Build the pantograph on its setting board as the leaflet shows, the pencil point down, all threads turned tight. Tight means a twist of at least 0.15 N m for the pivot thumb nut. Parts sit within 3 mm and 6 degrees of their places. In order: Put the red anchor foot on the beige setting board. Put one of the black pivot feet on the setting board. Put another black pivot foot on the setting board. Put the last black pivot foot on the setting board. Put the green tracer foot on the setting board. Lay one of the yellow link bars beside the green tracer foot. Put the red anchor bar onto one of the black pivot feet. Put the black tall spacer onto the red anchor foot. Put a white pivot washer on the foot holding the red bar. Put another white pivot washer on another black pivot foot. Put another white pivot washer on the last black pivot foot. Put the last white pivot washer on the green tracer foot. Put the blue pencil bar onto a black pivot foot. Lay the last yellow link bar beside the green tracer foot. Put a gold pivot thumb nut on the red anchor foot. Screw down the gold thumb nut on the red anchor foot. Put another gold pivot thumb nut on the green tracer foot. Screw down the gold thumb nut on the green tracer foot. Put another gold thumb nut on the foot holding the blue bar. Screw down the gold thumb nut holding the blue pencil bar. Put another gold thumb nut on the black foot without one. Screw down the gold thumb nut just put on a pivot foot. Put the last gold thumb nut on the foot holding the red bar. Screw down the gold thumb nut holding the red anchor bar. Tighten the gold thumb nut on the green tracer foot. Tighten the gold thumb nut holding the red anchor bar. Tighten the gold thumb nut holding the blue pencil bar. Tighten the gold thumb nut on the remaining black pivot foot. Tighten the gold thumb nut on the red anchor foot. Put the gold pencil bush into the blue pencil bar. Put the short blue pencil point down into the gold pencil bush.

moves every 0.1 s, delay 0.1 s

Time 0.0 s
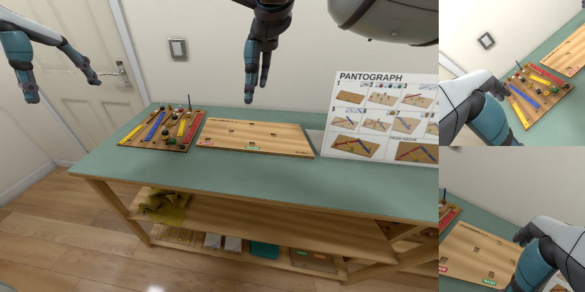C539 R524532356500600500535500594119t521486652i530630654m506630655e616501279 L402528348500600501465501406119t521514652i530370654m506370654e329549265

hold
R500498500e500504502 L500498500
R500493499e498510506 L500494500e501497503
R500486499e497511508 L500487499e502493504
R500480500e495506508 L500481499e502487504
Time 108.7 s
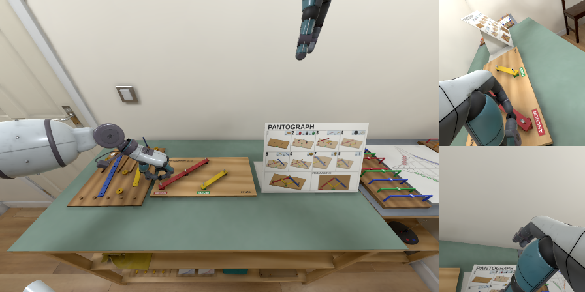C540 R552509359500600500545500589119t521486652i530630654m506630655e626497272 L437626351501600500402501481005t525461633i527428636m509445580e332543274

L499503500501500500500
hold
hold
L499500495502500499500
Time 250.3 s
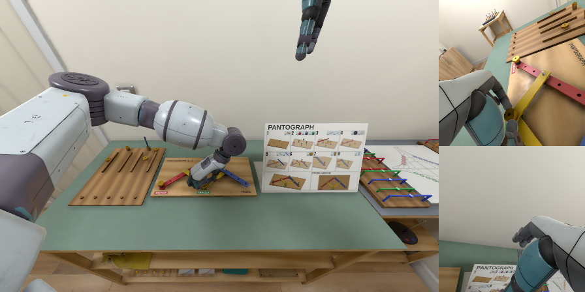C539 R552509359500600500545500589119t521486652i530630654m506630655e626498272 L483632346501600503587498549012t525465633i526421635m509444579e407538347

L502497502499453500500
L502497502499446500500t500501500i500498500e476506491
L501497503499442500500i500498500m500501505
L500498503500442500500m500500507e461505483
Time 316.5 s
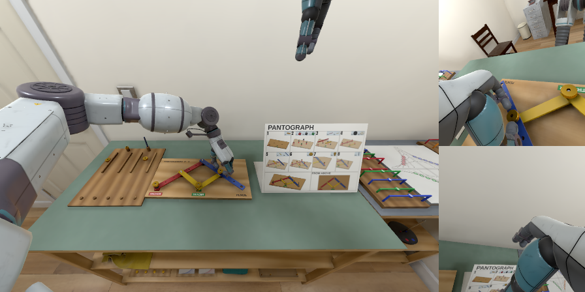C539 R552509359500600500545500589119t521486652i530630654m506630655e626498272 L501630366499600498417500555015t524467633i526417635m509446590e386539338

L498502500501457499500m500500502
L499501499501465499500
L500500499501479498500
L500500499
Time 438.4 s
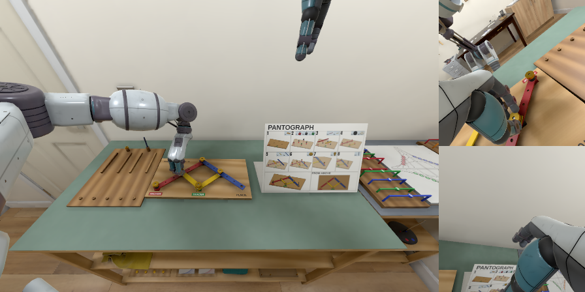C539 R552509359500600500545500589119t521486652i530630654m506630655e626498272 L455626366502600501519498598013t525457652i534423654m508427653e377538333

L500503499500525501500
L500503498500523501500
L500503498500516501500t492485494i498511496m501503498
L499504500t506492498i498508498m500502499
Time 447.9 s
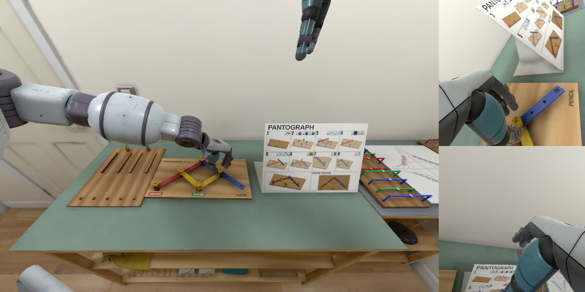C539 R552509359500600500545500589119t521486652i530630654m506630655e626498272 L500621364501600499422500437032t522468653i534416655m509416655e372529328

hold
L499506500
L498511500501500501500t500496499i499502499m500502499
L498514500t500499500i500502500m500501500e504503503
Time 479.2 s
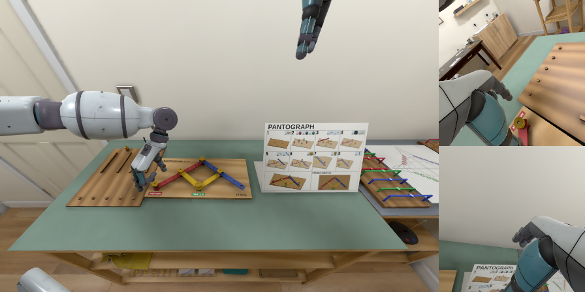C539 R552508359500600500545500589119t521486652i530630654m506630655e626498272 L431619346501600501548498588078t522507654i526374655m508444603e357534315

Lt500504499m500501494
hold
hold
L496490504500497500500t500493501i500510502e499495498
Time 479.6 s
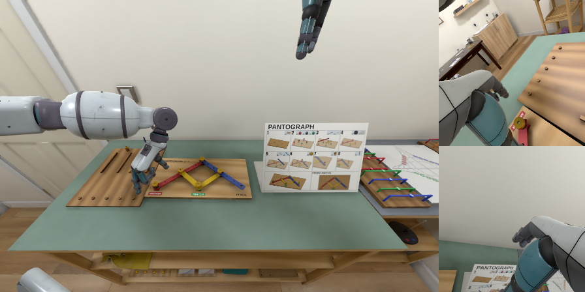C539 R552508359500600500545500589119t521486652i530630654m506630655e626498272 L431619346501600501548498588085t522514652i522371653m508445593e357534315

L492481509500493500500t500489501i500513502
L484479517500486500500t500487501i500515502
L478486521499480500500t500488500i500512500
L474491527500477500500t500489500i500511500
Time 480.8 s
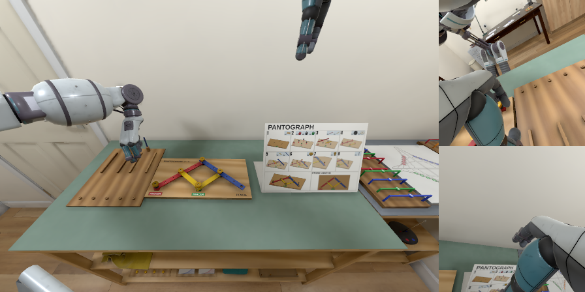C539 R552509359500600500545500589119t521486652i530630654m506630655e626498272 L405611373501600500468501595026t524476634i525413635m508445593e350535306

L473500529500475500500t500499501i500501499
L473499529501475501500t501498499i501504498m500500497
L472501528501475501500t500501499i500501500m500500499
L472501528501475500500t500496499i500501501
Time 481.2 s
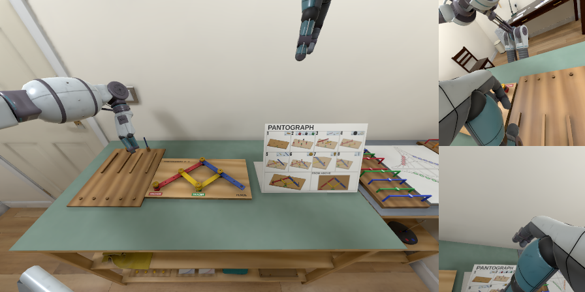C539 R552509359500600500545500589119t521486652i530630654m506630655e626498272 L394611385501600500438501578019t525470633i526418634m508445592e350536307

L473500529500475500500t500496500m500500502
L473501529500475500500t500496499i500504499m500501500
L473501529500475500500t500492498i501509497m500500496e503499503
L473503528501475500500t500499500i500499500m500500501e502499502
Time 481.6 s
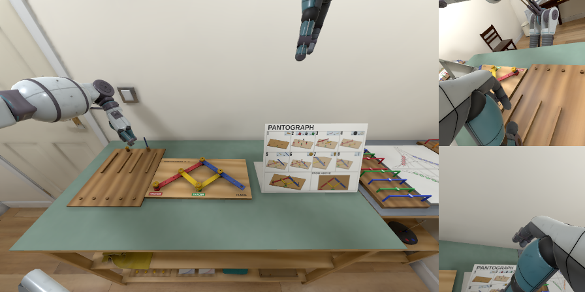C539 R552509359500600500545500589119t521486652i530630654m506630655e626498272 L383611396502600499415502552013t525466632i526420635m508446592e351537308

L474505528501476501500m500500502e504501505
L475511527501477501500m500500503e505503507
L476517526501477500500i500498501
L479526521500481500500
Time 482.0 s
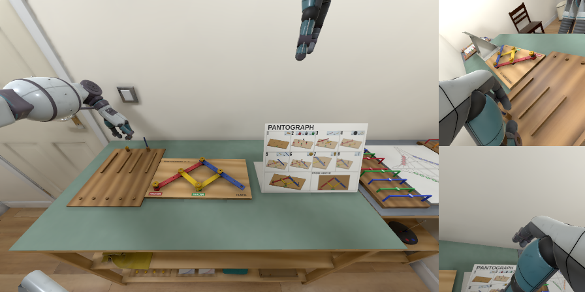C539 R552509359500600500545500589119t521486652i530630654m506630655e626498272 L372614407501600499402502521013t525465633i526418635m508446593e354538311

L484530517500485500500
L491533511501491501500
L496530505501495501500
L500519501
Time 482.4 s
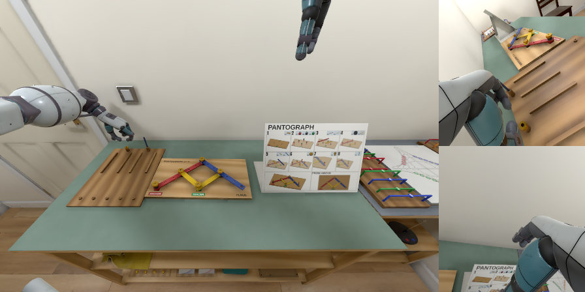C539 R552509359500600500545500589119t521486652i530630654m506630655e626498272 L366625413502600499400502502014t525466633i526417635m508446593e357542314

hold
hold
hold
L499510498502500500500
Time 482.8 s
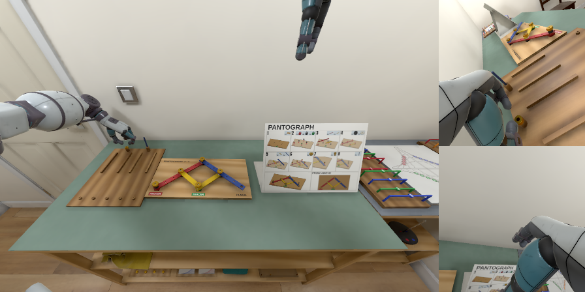C539 R552509359500600500545500589119t521486652i530630654m506630655e626498272 L366629413501600500400501501014t525466633i526417635m508446593e357543315

L499518496502500501500
L499521496
L500515499501500500500
L500509500
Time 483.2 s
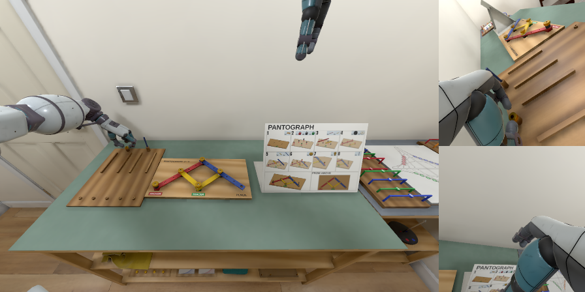C539 R552509359500600500545500589119t521486652i530630654m506630655e626498272 L366635412500600501400500501014t525466633i526417635m508446593e356545314

hold
hold
hold
hold
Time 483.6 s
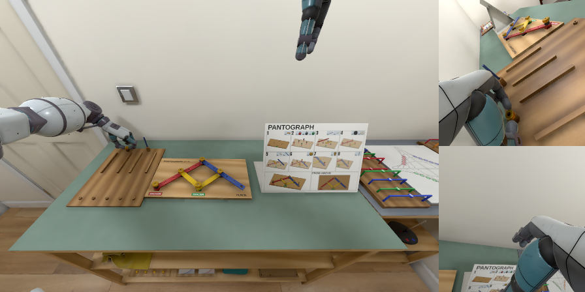C539 R552509359500600500545500589119t521486652i530630654m506630655e626498272 L366636412501600502400501501014t525466633i526417635m508446593e356546314

Lt500497501i500504500
Lt499496501i500505500
Li500505500
Lt500497500i501505500
Li500505500
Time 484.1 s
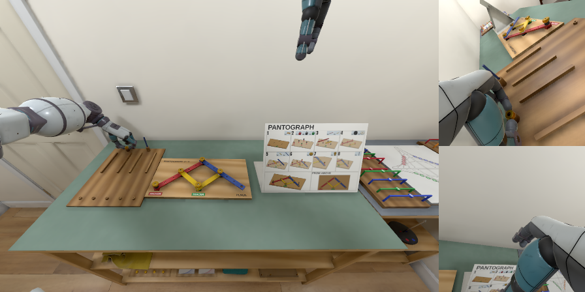C539 R552509359500600500545500589119t521486652i530630654m506630655e626498272 L366636412501600502400501501008t524462634i526422635m508446593e356546314

Li500505500
Lt500501500i500501500
Lt500500499i500501499m500500499
Lt501497498i501503498m500500496
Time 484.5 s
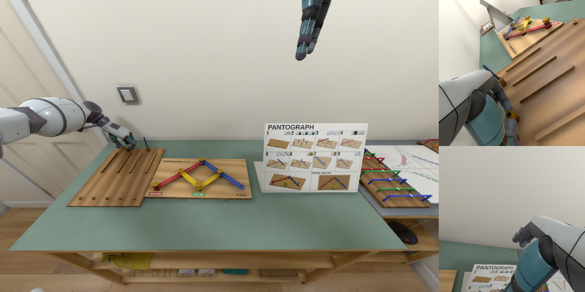C539 R552509359500600500545500589119t521486652i530630654m506630655e626498272 L366636412501600502400501501006t524462634i527426636m508446593e356546314

Lt501496498i501504498
Lt500495498i501505498m500500496
Lm500500496
Lt500495499m500500496
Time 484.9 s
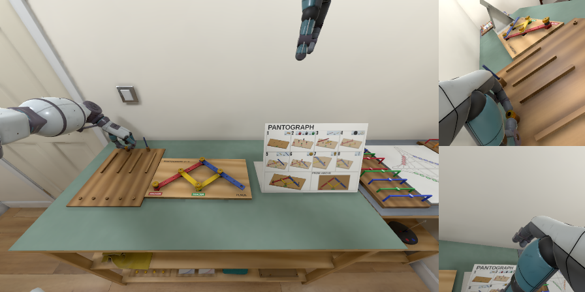C539 R552509359500600500545500589119t521486652i530630654m506630655e626498272 L366636412501600502400501501004t524460632i527427635m508446589e356546314

Li501505499m500500496
Li501505498m500500496
Lt501495498i501506498m500500496
L499496500m500500496
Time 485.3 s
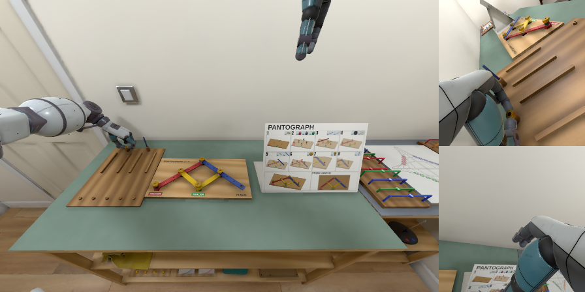C539 R552509359500600500545500589119t521486652i530630654m506630655e626498272 L366636412501600502400501501003t524460633i527427635m509446583e356546314

L499492500
L499487500m500499497
L500482499
L503472498
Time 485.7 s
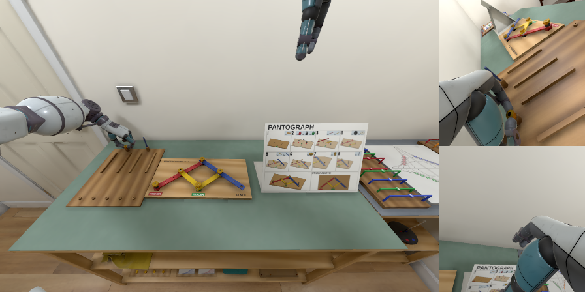C539 R552509359500600500545500589119t521486652i530630654m506630655e626498272 L365633412501600502400501501003t524460633i527427635m509445579e355544312

L509464495500499501500
L526463488499496502500
L543469481498493502500
L557480475497491502500
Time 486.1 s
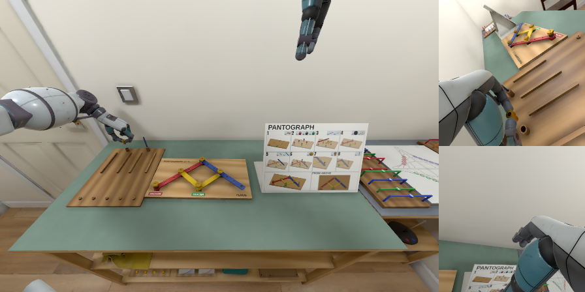C539 R552509359500600500545500589119t521486652i530630654m506630655e626498272 L372620409499600501400499498004t524460633i527428636m509445579e348540303

L562489473497490502500
L565497472497489502500e486497480
L566499472497489502500
L567500472497489502500
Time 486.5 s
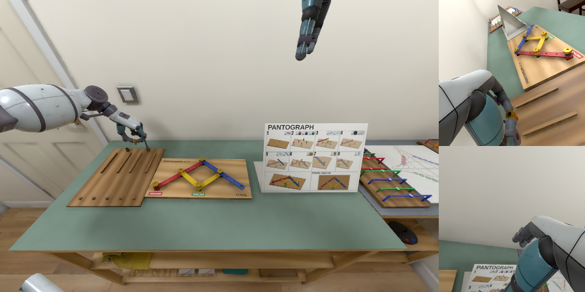C539 R552509359500600500545500589119t521486652i530630654m506630655e626498272 L396615398495600497401494484004t524460633i527428636m509445579e342539295

L567501471497489501500
L566501471497489501500
L566501471496489501500
L566501472496489501500e507494513
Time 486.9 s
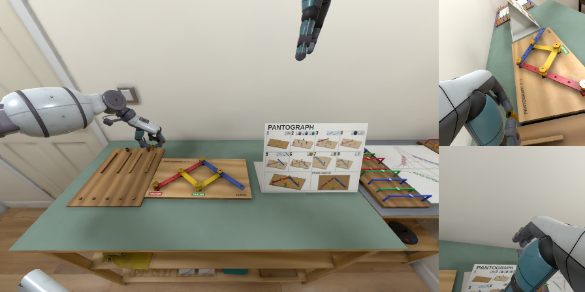C539 R552509359500600500545500589119t521486652i530630654m506630655e626498272 L423615387492599493405490469004t524460633i527428636m509445579e342539295

L566502472496489501500
L566500472497490501500
L566501471497490501500
L565500472497489501500e521490528
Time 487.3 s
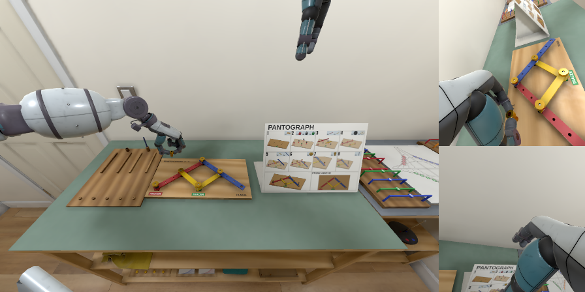C539 R552509359500600500545500589119t521486652i530630654m506630655e626498272 L449615376491599486411486457004t524460633i527428636m509445579e347537303

L565500472496489501500e526487532
L565500472496489501500e531488535
L565501472496489501500e535488537
L565500472496489501500
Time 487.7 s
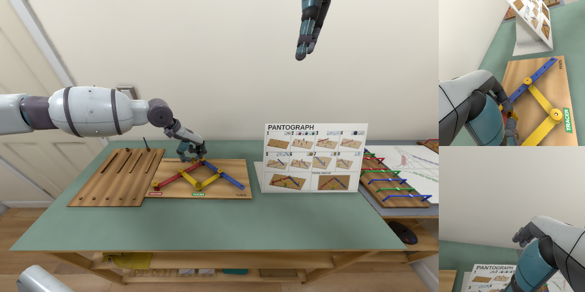C539 R552509359500600500545500589119t521486652i530630654m506630655e626498272 L476615365492598480419482445004t524460633i527428636m509445579e360532317

L565500473496489501500
L565501473497489500500e549492538
L562506473497489500500e551494536
L557515475497491500500e551499533
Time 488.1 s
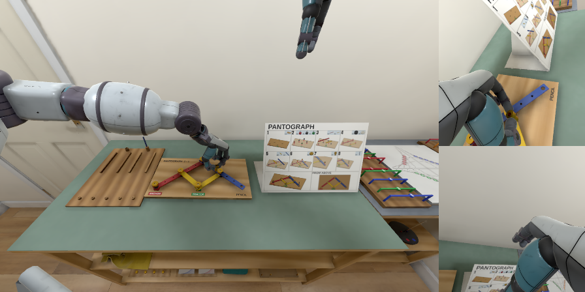C539 R552509359500600500545500589119t521486652i530630654m506630655e626498272 L502615353494596474428478434004t524460633i527427636m509445579e379528333

L550523479497492500500e548507529
L532528486498494499500e534513519
L515525494499497499500e519512510
L503515499e505508503
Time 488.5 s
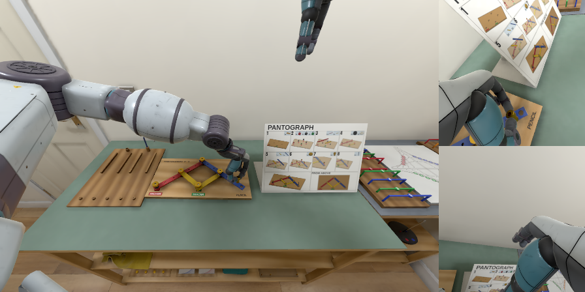C539 R552509359500600499545500589119t521486652i530630654m506630655e626498272 L519625346496595470435475428004t524460633i527427636m509445579e393531341

L499506500
hold
hold
hold
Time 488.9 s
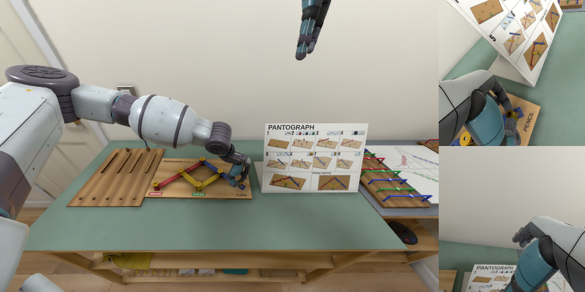C539 R552509359500600500545500589119t521486652i530630654m506630655e626498272 L519627346497595470435475429004t524460633i527428636m509445579e394532342

L504503501502499498500
L508505502504498497500
L508506501503498497500
L505505501502499498500
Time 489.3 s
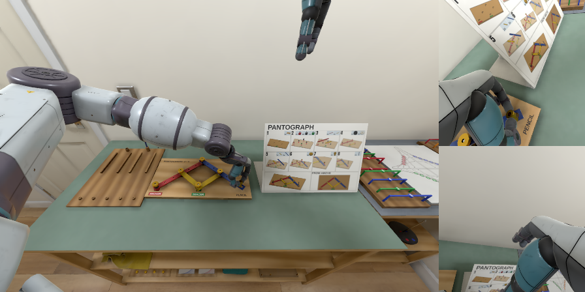C539 R552509359500600500545500589119t521486652i530630654m506630655e626498272 L521629346500596473435479427004t524460633i527427636m509445579e395534342

L502505501
L501504502
L501503503501500500500
hold
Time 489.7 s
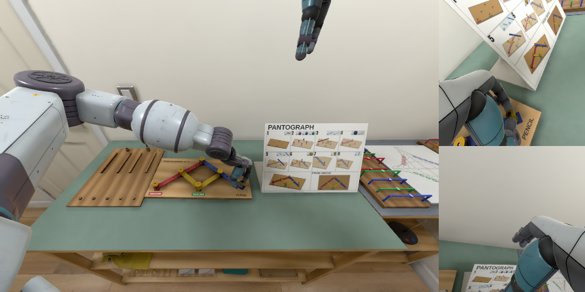C539 R552509359500600500545500589119t521486652i530630654m506630655e626498272 L522630347501596474435481426004t524460632i527428636m509445579e395535342

L500501501504500499500
L500501500506500499500
L500500499507500499500
L500500498507500499500t502496500i501506497
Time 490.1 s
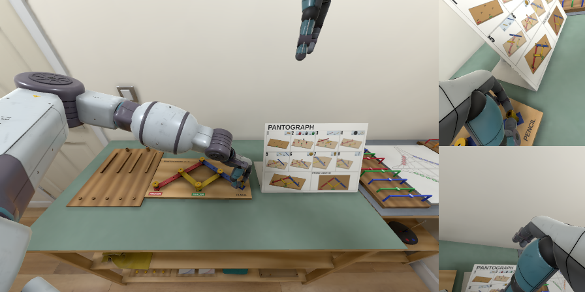C539 R552509359500600500545500589119t521486652i530630654m506630655e626498272 L522630348502598479435485425004t524460632i527428636m509445579e394537342

L500500499507500499500e498503499
L500501499507500499500
L500500500508500499500t501494498
L499501498508500499500
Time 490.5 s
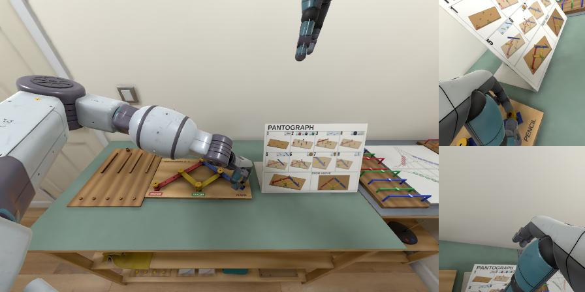C539 R552509359500600500545500589119t521486652i530630654m506630655e626498272 L522631348503599489435494424004t525461634i527429635m509445579e394539342

L500500499507500498500
L500500499507500498500e500503500
L500500499507500499500
L500501498507500499500
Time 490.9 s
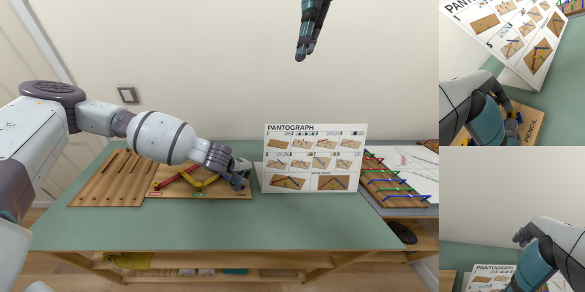C539 R552509359500600500545500589119t521486652i530630654m506630655e626498272 L522631347505600499435503424004t525461633i527429635m509445579e393540342

L501501499506500499500
L500502499504500499500
hold
hold
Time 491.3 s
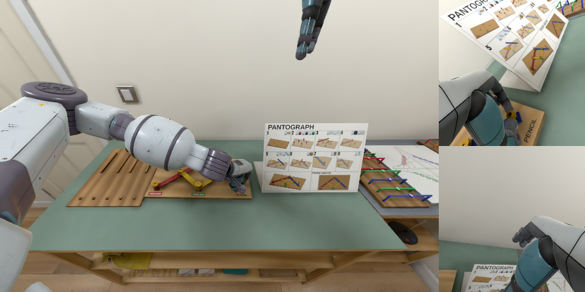C539 R552509359500600500545500589119t521486652i530630654m506630655e626498272 L522631347507600506435509425004t525461633i527429635m509445579e393542341

L500501500
hold
hold
hold
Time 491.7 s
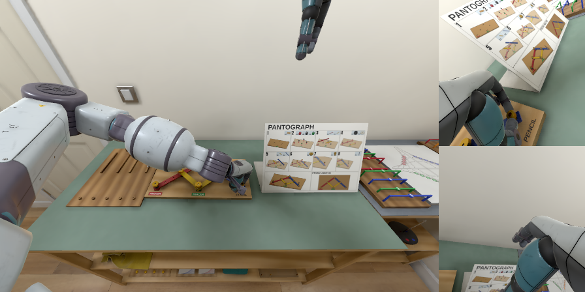C539 R552509359500600500545500589119t521486652i530630654m506630655e626498272 L522631347507600506435509425004t525461633i527429635m509445579e393542341

L500503500500499501500
L500505500500499502500
L500504500499500502500
hold
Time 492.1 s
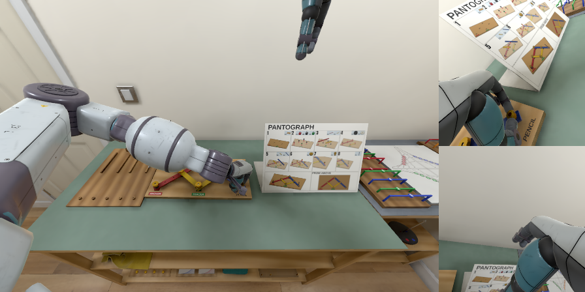C539 R552509359500600500545500589119t521486652i530630654m506630655e626498272 L522632347505600506436508424004t525460633i527428635m509445579e394542342

hold
hold
Lt500497500i500503499
L500502500500499500500t499500500i500501500
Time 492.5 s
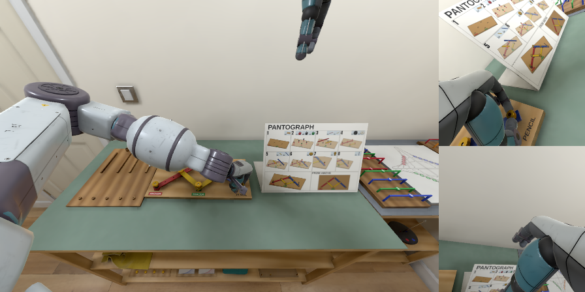C539 R552509359500600500545500589119t521486652i530630654m506630655e626498272 L522632347505600505435507424004t525460633i527428635m509445579e394542342

Lt500501500i500499500
L500502500500500500500t500501500
Lt500502500i500499499
L500499500
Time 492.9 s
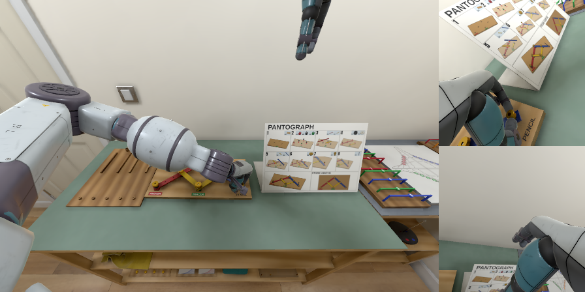C539 R552509359500600500545500589119t521486652i530630654m506630655e626498272 L522632347504600505436507424005t525461632i527426636m509445579e394542342

L500488500t500507502i500495500m500500501
L499474501t500509501i499490499m500501507e495484497
L493458504500501500500t500506501i499492500m500500507e486473492
L485450508500502501500t499501500i499496500m500500507e477467487
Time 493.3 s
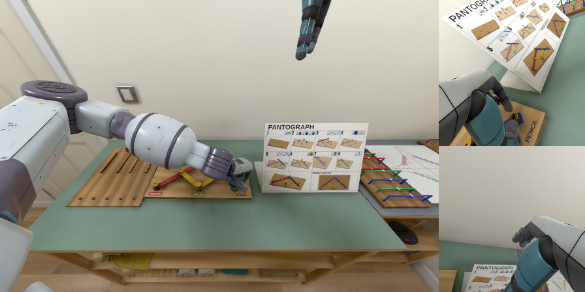C539 R552509359500600500545500589119t521486652i530630654m506630655e626498272 L522626347505600505436507424016t525468633i526419635m509445582e392537341

L471452514500504501500t499497500m500500507e461470477
L458459521500505501500m500500506e448476467
L447472529499506500500m500500505e439487458
L441485531499507501500e440497455
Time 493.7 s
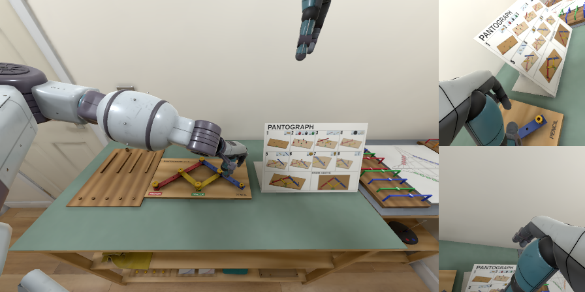C539 R552509359500600500545500589119t521486652i530630654m506630655e626498272 L509607354504600506431507428015t524467633i526417635m509445591e373527329

L437495533499508501500e446506454
L437498534499508501500e451508455
L437500534499507501500e458510458
L437501534499507501500e465511462
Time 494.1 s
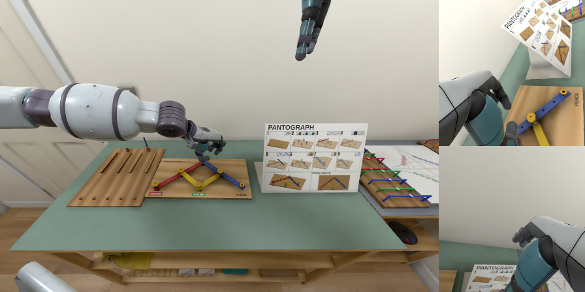C539 R552509359500600500545500589119t521486652i530630654m506630655e626498272 L485605367504600504424506435014t524466633i526417635m509445592e354531311

L437500534499508501500e471512465
L437500534499508501500e477512470
L437500533499508501500e482510475
L437500534500508501500e486507480
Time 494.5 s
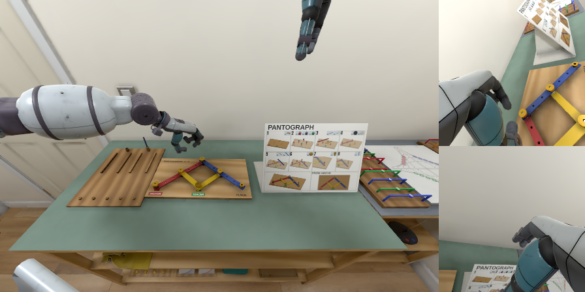C539 R552509359500600500545500589119t521486652i530630654m506630655e626498272 L459605380503600503418504443014t524466633i526417635m509445592e344535298

L437500534500508501500
L437500534500508502500
L437500533500508502500
L437500534500508502500
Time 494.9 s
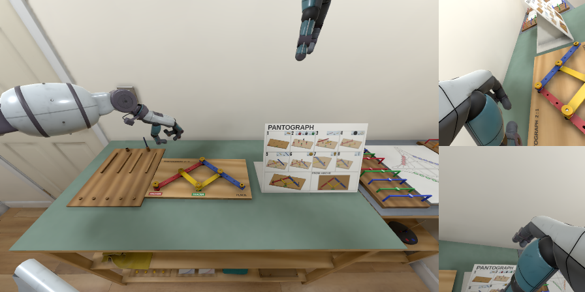C539 R552509359500600500545500589119t521486652i530630654m506630655e626498272 L433605393502600502412503453014t524466633i526417635m509445592e341537293

L438501534500507501500
L439503533500507501500e506495512
L441508532500507502500
L447512529500507502500
